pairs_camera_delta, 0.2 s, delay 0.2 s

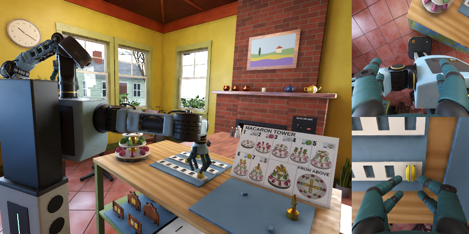R 114 258 922, -3 99 14, 75 12 -65, 31, tips 19 -24 131, 19 23 131, -19 23 131, -19 -23 131. L -565 -154 936, -3 99 14, 94 8 -34, 112, tips 19 66 131, 19 -66 131, -19 -66 131, -19 66 131. Base. Camera 451, 3 -99 -14

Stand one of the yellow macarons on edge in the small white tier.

R: position x=+0 y=+32 z=+4 rotation rx=+0.1 ry=-0.1 rz=+0.0 grip=-10 thumb thumb_x=+0 thumb_y=+5 thumb_z=+0 index index_x=+0 index_y=-4 index_z=+0 middle middle_x=+0 middle_y=-5 middle_z=+0 ring ring_x=+0 ring_y=+5 ring_z=+0 | L: position x=+0 y=+0 z=+0 | base forward=+0 left=+0 turn_left=+0.0
